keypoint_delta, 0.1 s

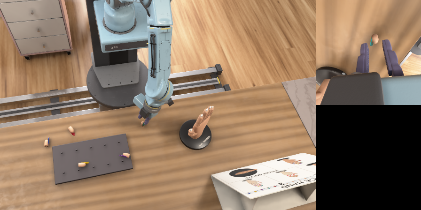R 57 1075 538, -19 96 -19, -69 1 72, 24. Base. Camera 1129, 9 87 49, 100 -10 0

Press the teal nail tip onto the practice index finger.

R500518500500500500500500500
